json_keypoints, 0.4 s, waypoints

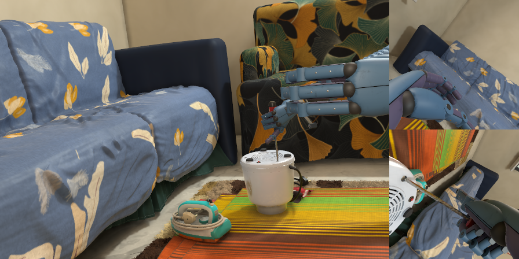R 794 -407 339, 94 -11 -34, 10 99 -6, 0, tips 60 116 88, 22 36 58, 5 35 52, -12 34 47. L 498 432 575, 76 -64 -8, -64 -76 -6, 50, tips 15 -9 144, 23 -74 142, 6 -74 142, -11 -75 137. Camera 436 1004 638, 38 -91 -19, -92 -36 -12
{"right": {"points": [682.1, -394.1, 379.0, 793.4, -417.2, 339.1, 795.3, -397.3, 338.0], "thumb": [60.1, 116.1, 87.9], "index": [22.0, 36.2, 57.7], "middle": [5.4, 34.7, 51.5], "ring": [-11.7, 33.6, 46.7]}, "left": {"points": [406.7, 508.6, 584.4, 475.8, 405.1, 573.1, 520.9, 458.3, 577.1], "thumb": [15.1, -8.9, 144.0], "index": [22.8, -73.5, 142.3], "middle": [5.9, -73.9, 142.1], "ring": [-10.5, -74.9, 137.5]}}

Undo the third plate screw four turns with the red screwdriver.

{"right": {"points": [688.2, -416.2, 372.9, 796.4, -379.6, 334.9, 788.0, -361.4, 333.8], "index": [22.2, 38.8, 57.4], "middle": [5.4, 38.2, 53.0], "ring": [-11.8, 35.8, 46.4]}, "left": {"points": [406.9, 508.2, 584.8, 475.8, 404.5, 573.4, 521.2, 458.1, 577.5], "thumb": [15.2, -8.8, 144.0], "index": [22.9, -73.5, 142.0], "middle": [5.9, -74.3, 142.3]}}
